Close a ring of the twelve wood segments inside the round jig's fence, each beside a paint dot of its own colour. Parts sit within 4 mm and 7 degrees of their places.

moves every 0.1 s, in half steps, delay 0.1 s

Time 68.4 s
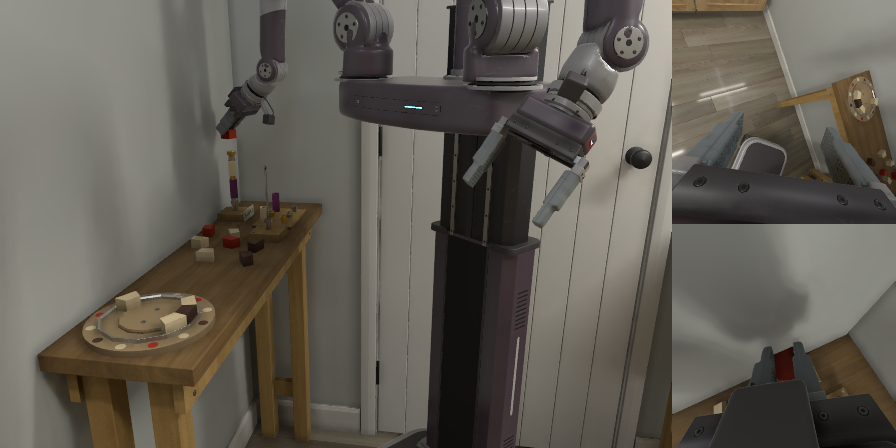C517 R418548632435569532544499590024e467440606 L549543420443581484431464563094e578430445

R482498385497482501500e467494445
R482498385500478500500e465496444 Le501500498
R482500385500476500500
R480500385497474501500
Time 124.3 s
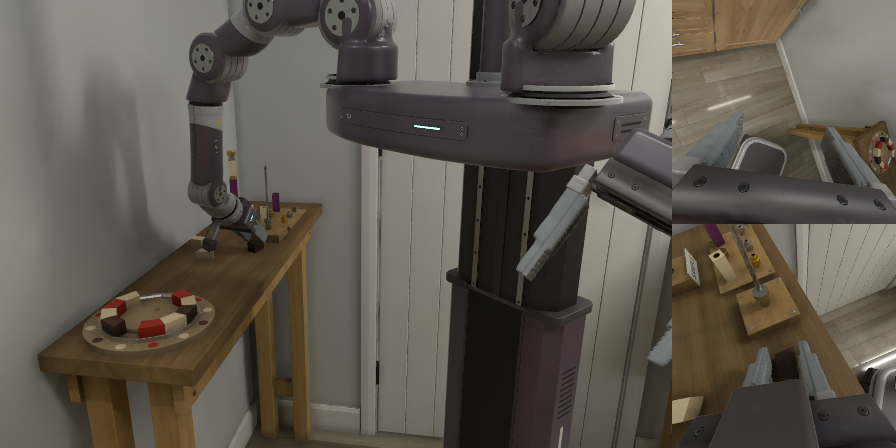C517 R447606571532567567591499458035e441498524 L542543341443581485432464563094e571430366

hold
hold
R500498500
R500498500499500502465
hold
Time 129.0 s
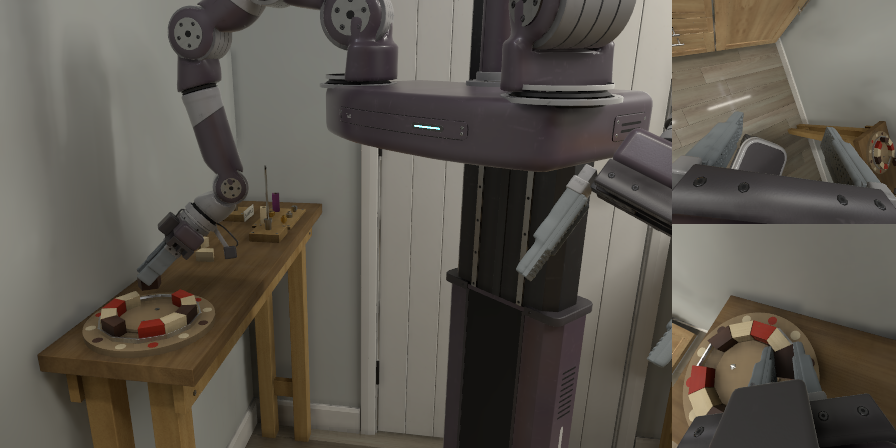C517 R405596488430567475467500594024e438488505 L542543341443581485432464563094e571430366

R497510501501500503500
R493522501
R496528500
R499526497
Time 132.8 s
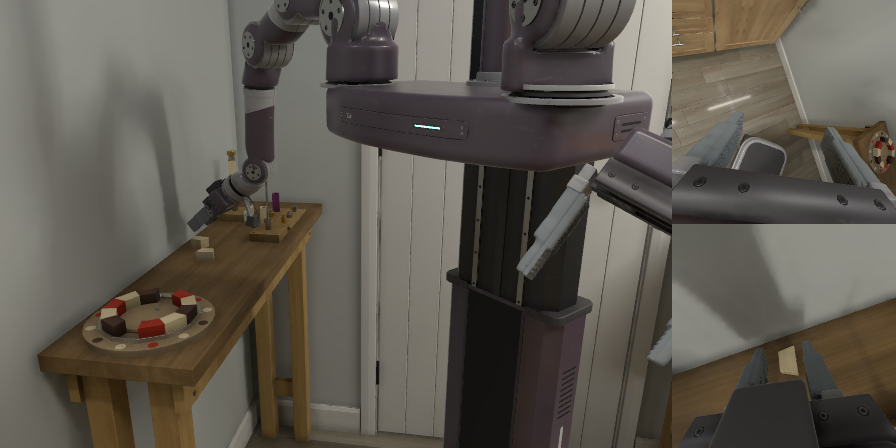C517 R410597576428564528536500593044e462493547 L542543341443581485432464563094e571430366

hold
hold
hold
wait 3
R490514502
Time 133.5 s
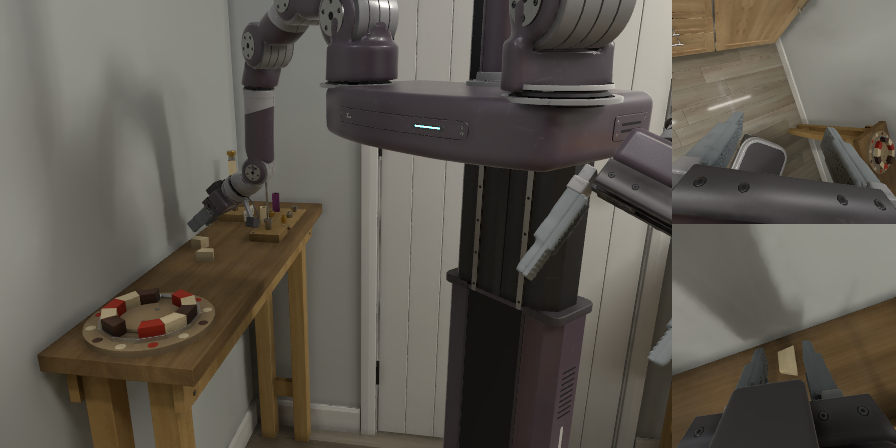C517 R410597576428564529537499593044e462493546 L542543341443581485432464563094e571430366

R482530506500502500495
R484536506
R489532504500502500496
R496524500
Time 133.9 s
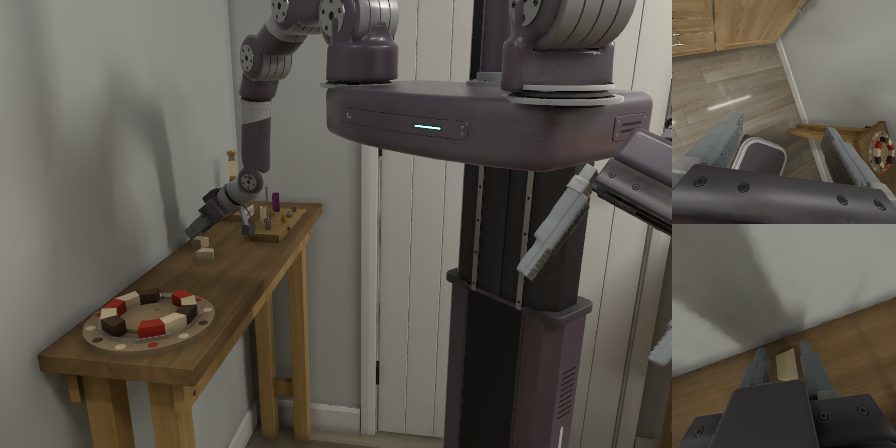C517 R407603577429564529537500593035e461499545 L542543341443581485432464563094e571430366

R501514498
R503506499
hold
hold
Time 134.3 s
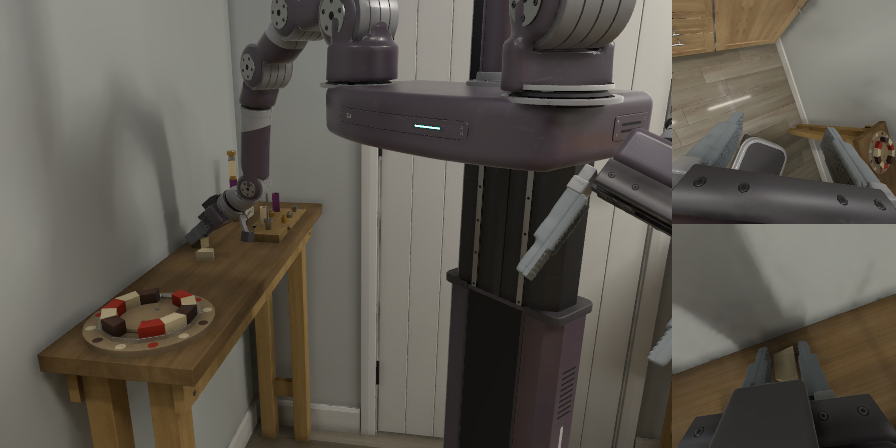C517 R407607577429564529538500593035e461503545 L542543341443581485432464563094e571430366

R501498498500500500465
hold
hold
hold
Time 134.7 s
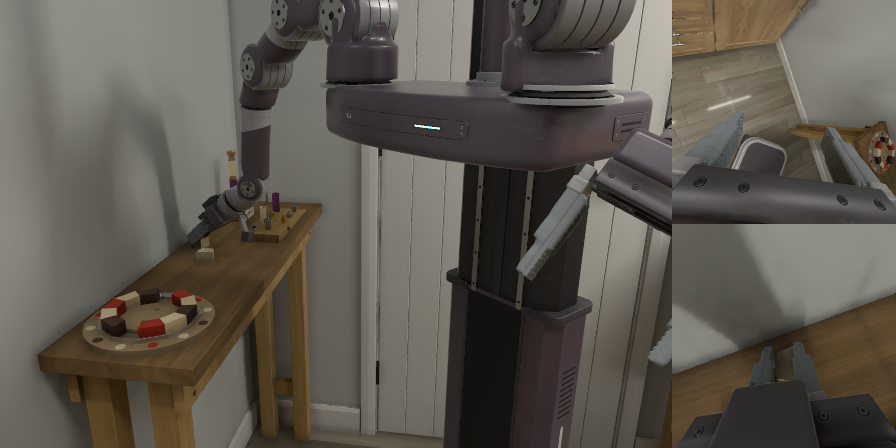C517 R407607577429564529538500593024e461503545 L542543341443581485432464563094e571430366

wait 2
R499468497
R500440489
R502426466500498500500
R505430437500496500500
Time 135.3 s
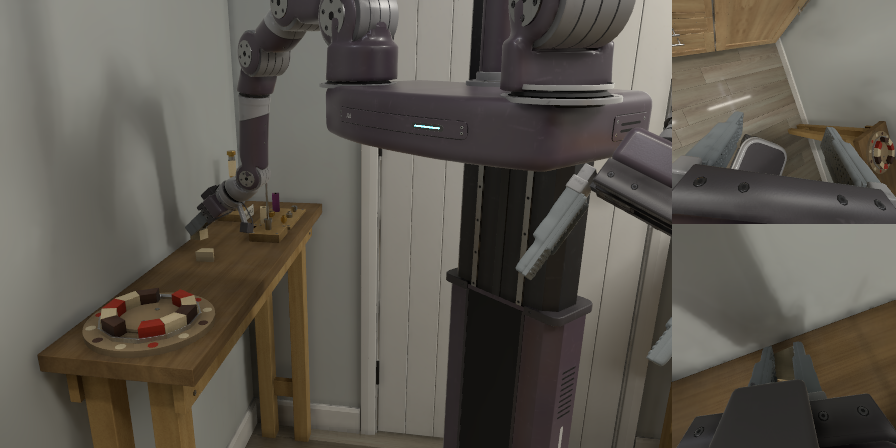C517 R407597574429564529537500593024e460493544 L542543341443581485432464563094e571430366

R506446415500496500500
R505466402500494500500
R506482396499492502500e466478462 Le499500502
R506490394499492502500
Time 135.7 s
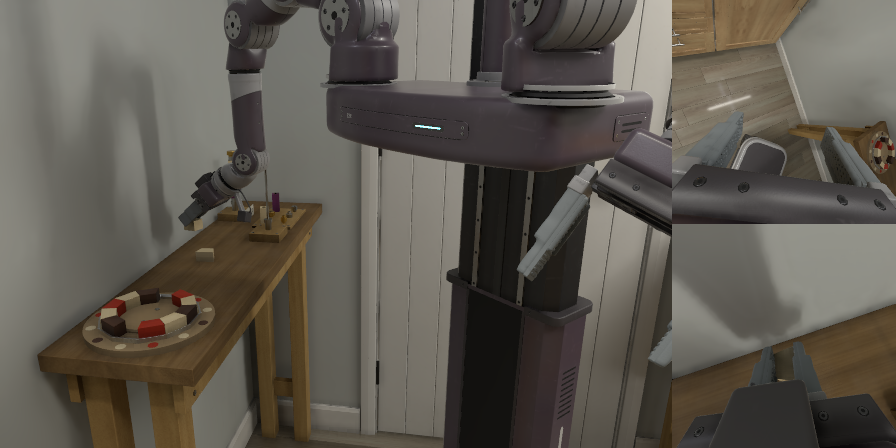C517 R408589557428564527535499594024e456484539 L542543341443581485432464563094e571430366

R506496394499492502500
R508498395500490500500
R509500393500490500500
R509500393500492500500
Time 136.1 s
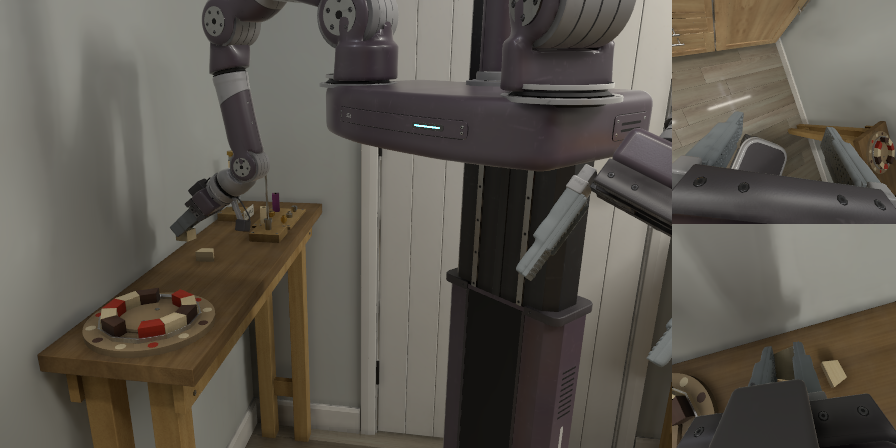C517 R410588535427564523529499596024e448482528 L542543341443581485431464563094e571430367

R509500393497492501500
R508500395497490501500
R508504395500492500500
R509508397500492500500
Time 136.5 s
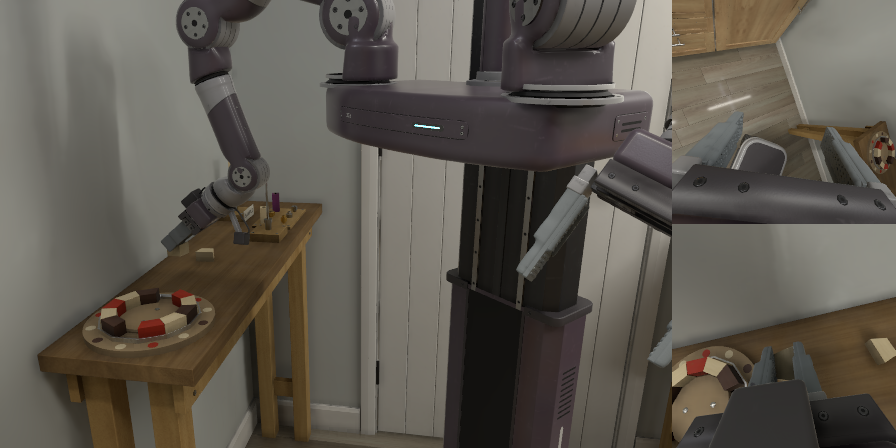C517 R411589512425564518523500597024e441484510 L542543340443581485431464563094e571430367

R509514408500494500500
R507522423500494500500
R505526448
R504528471
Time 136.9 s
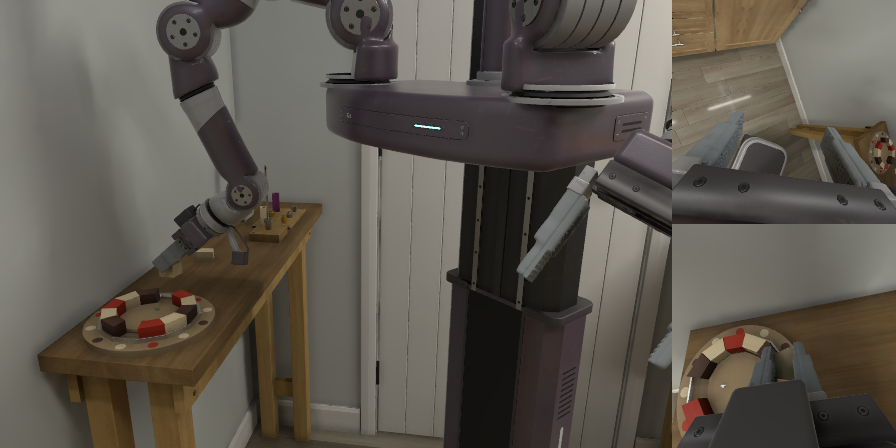C517 R413593494425564515519499598024e438488487 L542543340443581485431464563094e571430367

R503518488
hold
hold
hold
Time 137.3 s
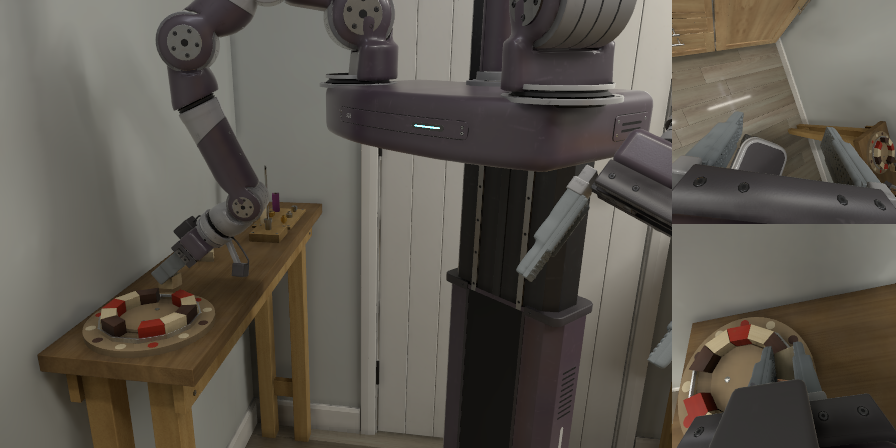C517 R413596491425564515519500598024e439492481 L542543340443581485432464563094e571430367

hold
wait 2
R500498504
hold
hold
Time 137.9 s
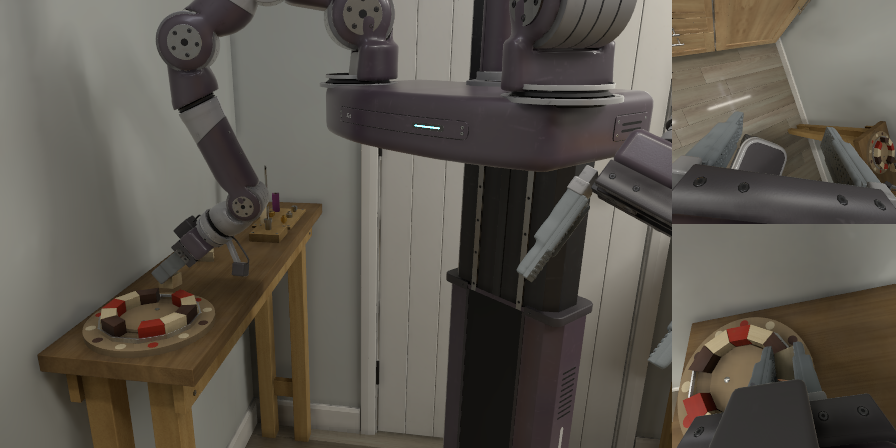C517 R413596492425564515519499598024e439492481 L542543340443581485432464563094e571430367

R502500501
hold
R500504500500498500500
R499514502502498501500
R498520499
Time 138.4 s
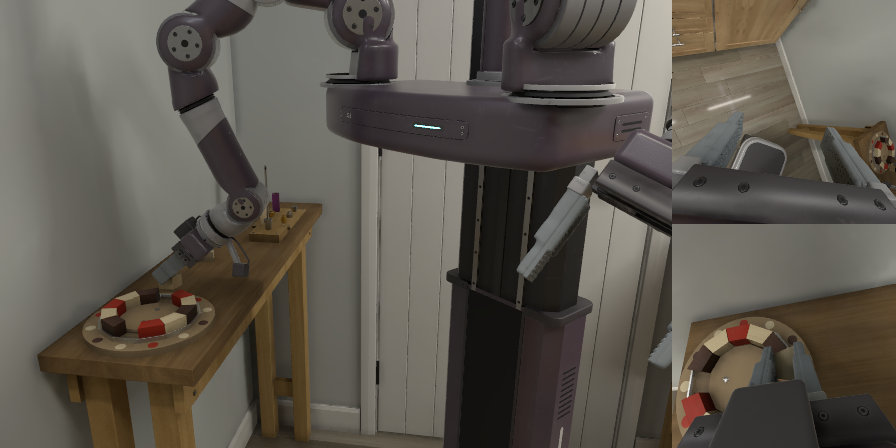C517 R413597491424564514518499598024e439493482 L542543340443581485432464563094e571430367

R499520493
R499518491
R501518494
R499514497
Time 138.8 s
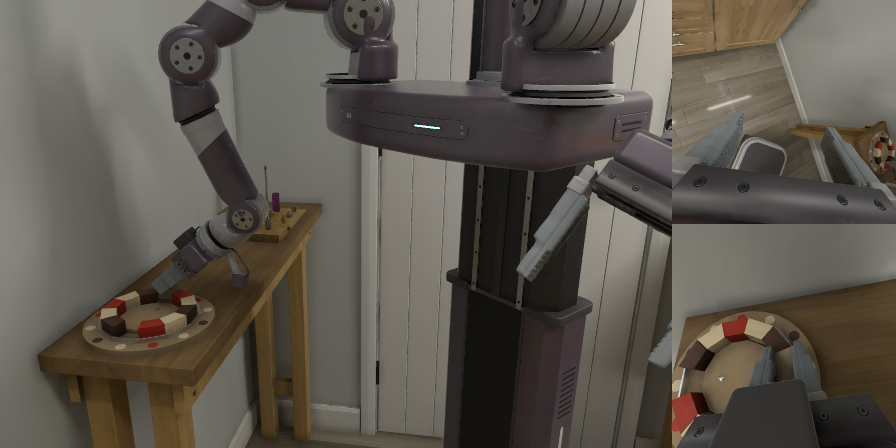C517 R413601490424564515518499598024e439497480 L542543340443581485432464563094e571430367

R500512500
R499506502
R501502503
hold
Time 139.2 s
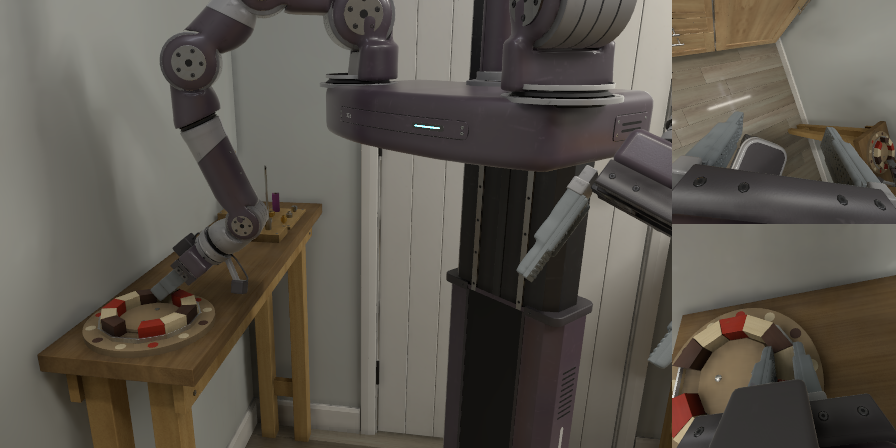C517 R412603490424564515518499598024e440500480 L542543340443581485432464563094e571430367

hold
R502500501500500500510
R502500501500500500509
hold
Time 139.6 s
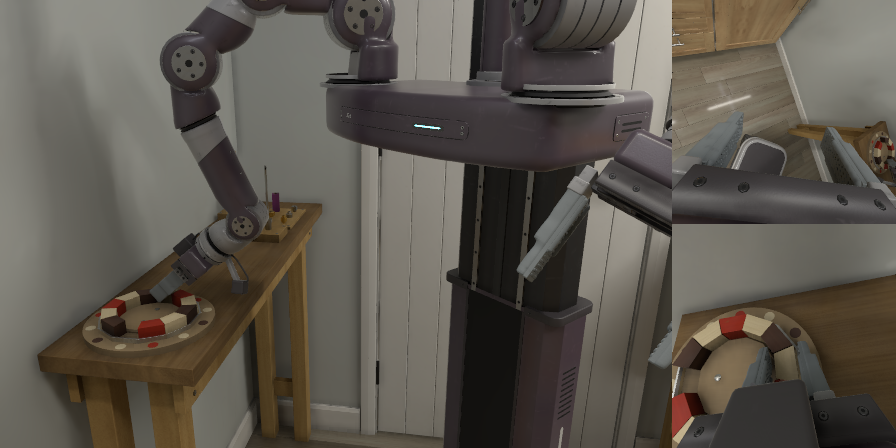C517 R412604490424564515518499598034e440500480 L542543340443581485432464563094e571430367

hold
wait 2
R502470505500500500511
R503444514
R505440544
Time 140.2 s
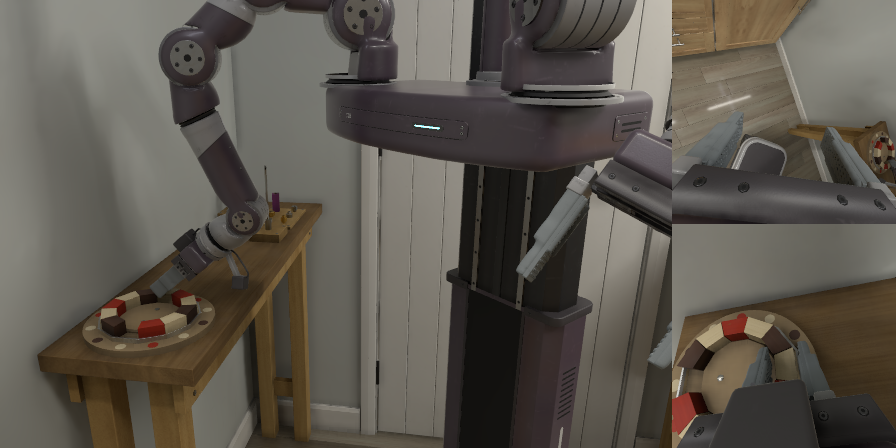C517 R413600491424564515518499598044e439498480 L542543340443581485432464563094e571430367

R509452576500498500500
R509468595
R510484602498496499500
R513494601
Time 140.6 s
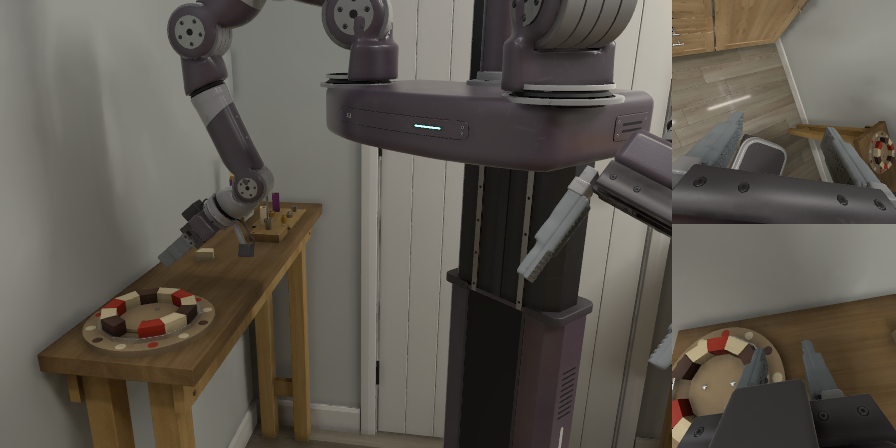C517 R414591506425564514517499599044e439488499 L542543340443581485432464563094e571430367

R513496601500496500500
R512498599501494498500
R514500600
R513502601499496497500
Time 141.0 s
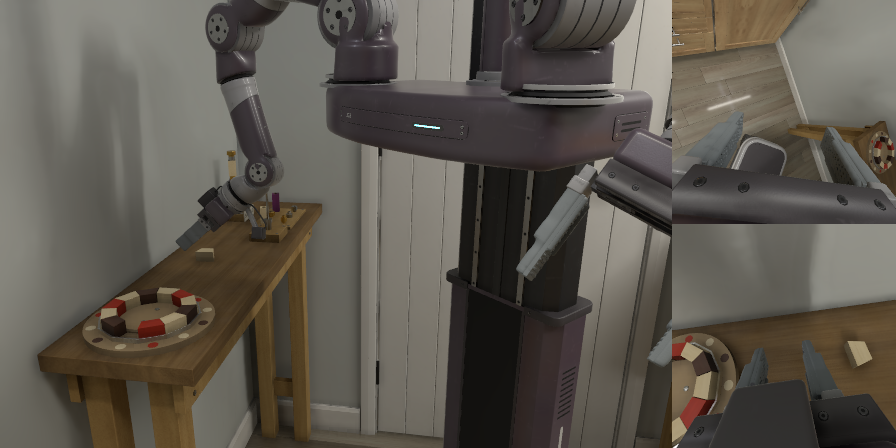C517 R417591528425565510513499599044e450486527 L542543341443581485432464563094e571430367

R512506599499496497500
R512512588501496498500
R510518574501498498500
R507522551
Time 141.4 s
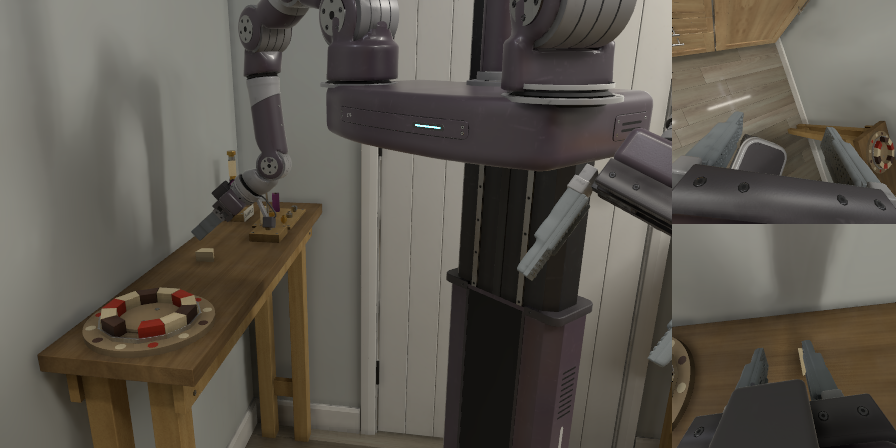C517 R419594550425566508510499600044e463486545 L542543341443581485432464563094e571430367

R504524530501500498500
R502516512
R499504502500500500500
R501498498
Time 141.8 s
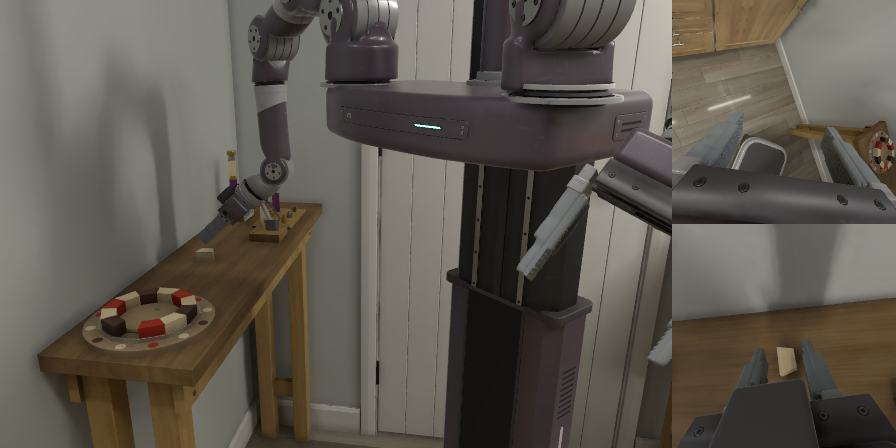C517 R420597554426566507509499600044e465490547 L542543341443581485432464563094e571430367

hold
R498500499
R491514501
R482530501500500500495
R482538501
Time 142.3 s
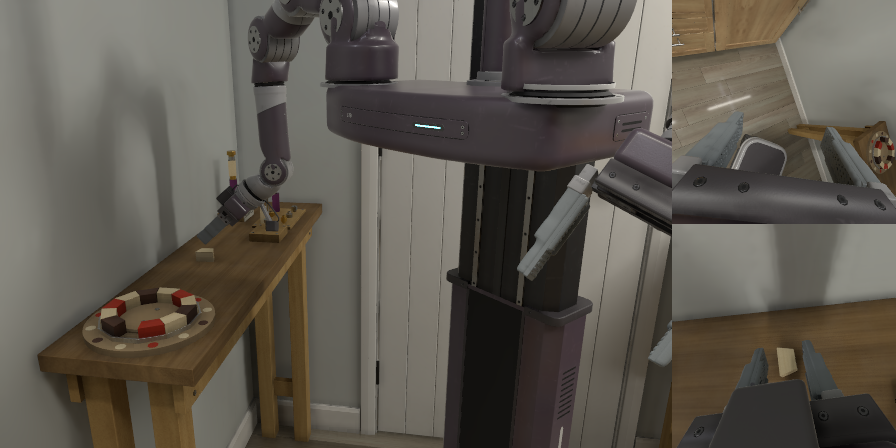C517 R419599554426566507509499600044e465491547 L542543341443581485432464563094e571430367

R488534502500500500491
R496526500
R500514500
R503506499
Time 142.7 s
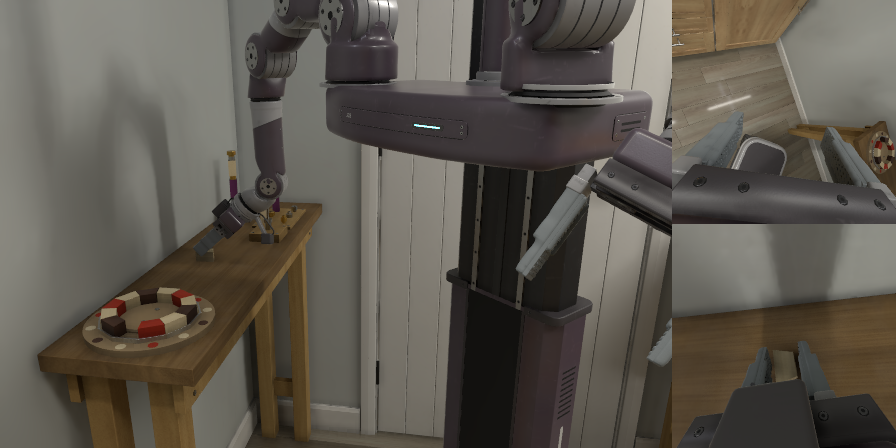C517 R416606554426566507509500600035e464499545 L542543341443581485432464563094e571430367

hold
hold
R498498499502500501465
hold
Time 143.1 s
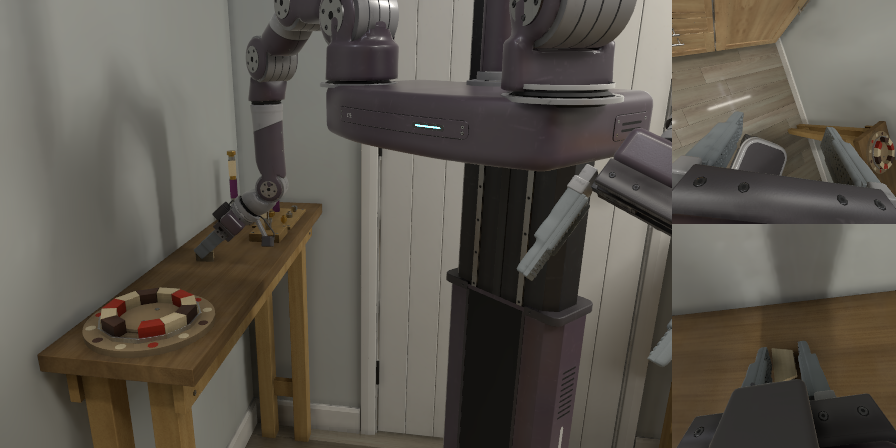C517 R416607554426566507509500600035e464500545 L542543341443581485432464563094e571430367

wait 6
R501498498
hold
hold
hold
R500466496
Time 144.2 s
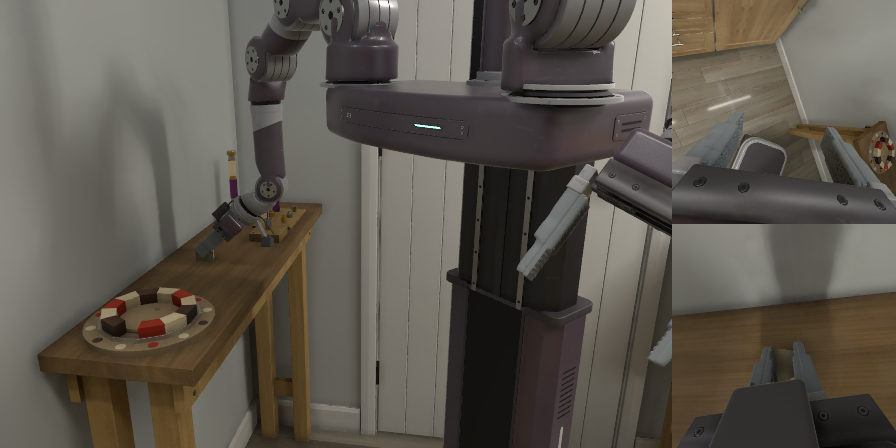C517 R416607554425566507509499600024e464500545 L542543341443581485432464563094e571430367

R500434489
R496422463
R493428434
R490446411500500500500
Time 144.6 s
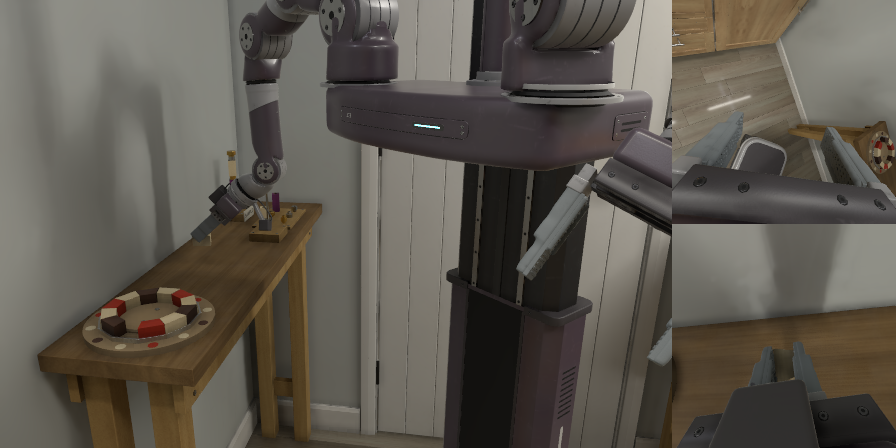C517 R416594549426566508510499600024e462489544 L542543341443581485432464563094e571430367

R490466398
R487482392497502501500
R488492390
R491498389500502500500e438508397 Le499500502
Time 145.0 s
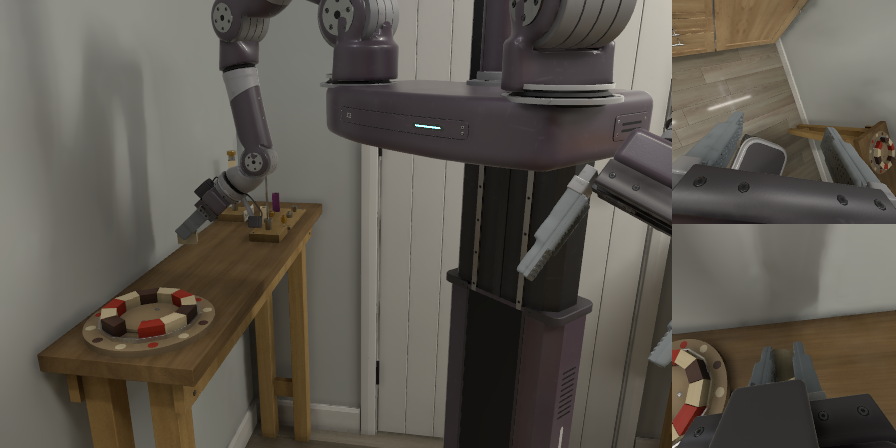C517 R413588528426567509511499599024e452481531 L542543341443581485431464563094e571430367

R490498391500504500500
R490500391500504500500
R492500392
R492500392500502500500
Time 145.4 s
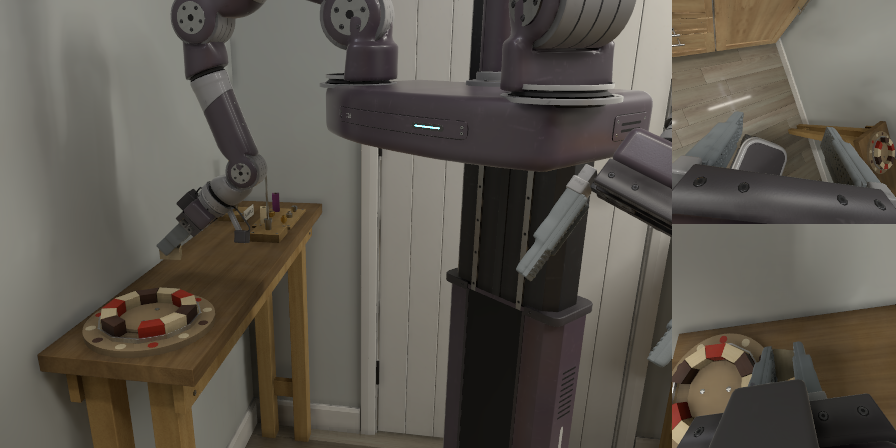C517 R411588505426567511514499599024e440482506 L542543340443581485431464563094e571430367

R492498392
R492498392500502500500
R491500394500504500500
R489504393
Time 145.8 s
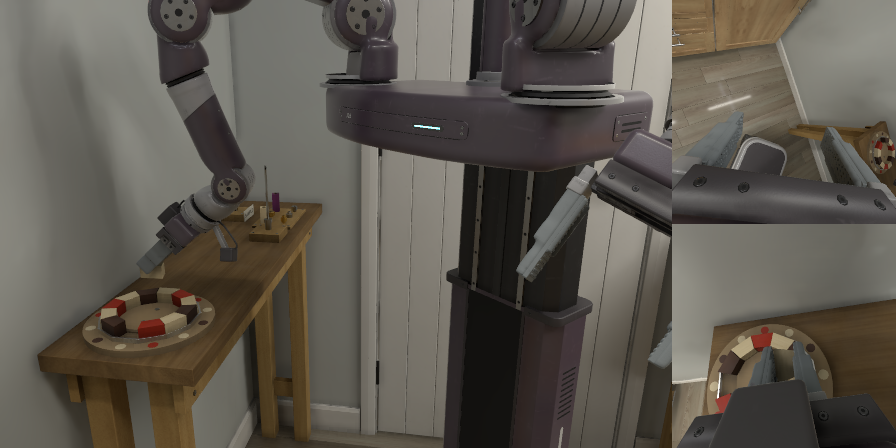C517 R409588482426566512516499599024e438482475 L542543340443581485431464563094e571430367

R491508394500502500500
R493516404
R493524419500500500500
R495530446500500500500
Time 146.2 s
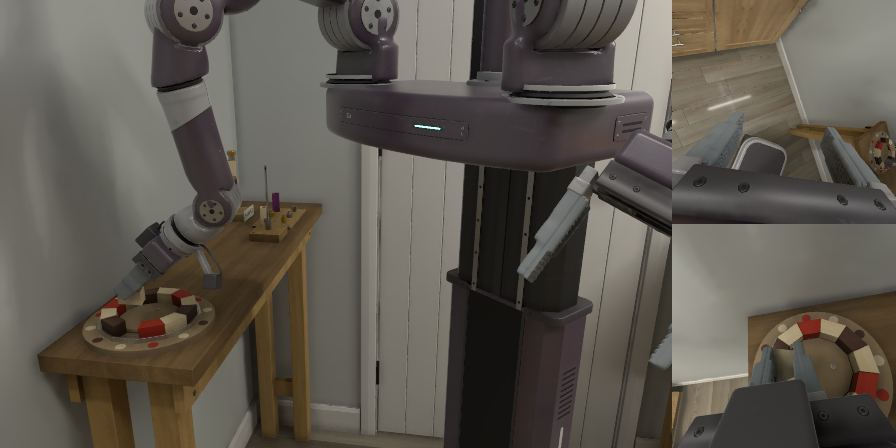C517 R407591460426566514518499598024e445483451 L542543340443581485431464563094e571430367

R497530471
R499518491
hold
hold
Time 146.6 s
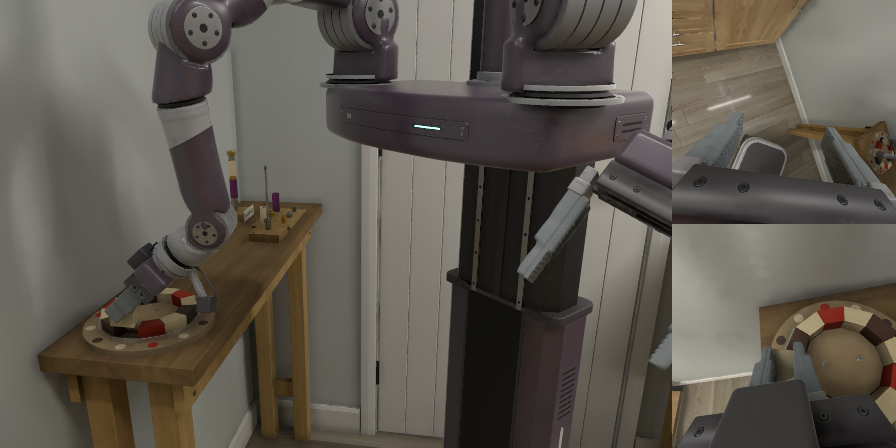C517 R406596454426566514518499598024e448489445 L542543340443581485432464563094e571430367

hold
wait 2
R501500503
hold
R500498504
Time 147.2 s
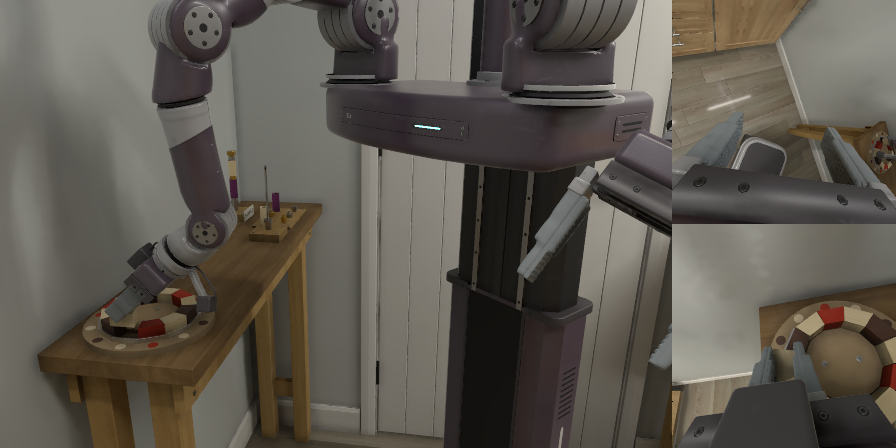C517 R406596454426566514518499598024e448489445 L542543340443581485432464563094e571430367

hold
hold
hold
R500508504500502500500
R499518506
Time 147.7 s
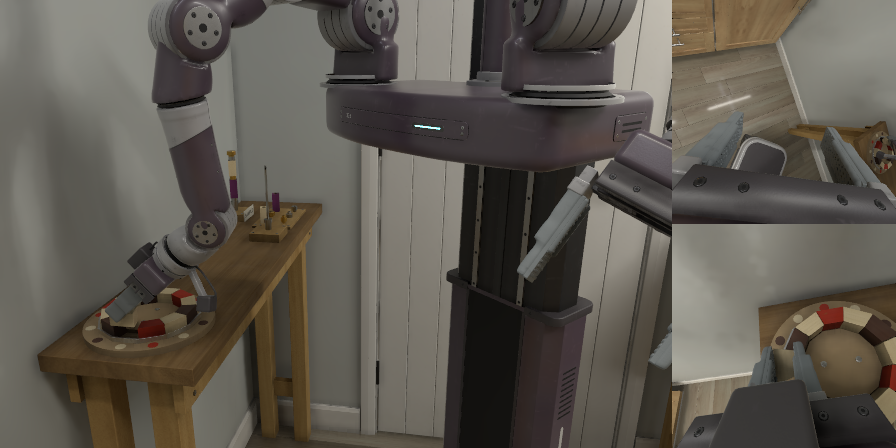C517 R406596454426566514518499598024e448489445 L542543340443581485432464563094e571430367

R502522512
R503520514
R502518512
R503516508
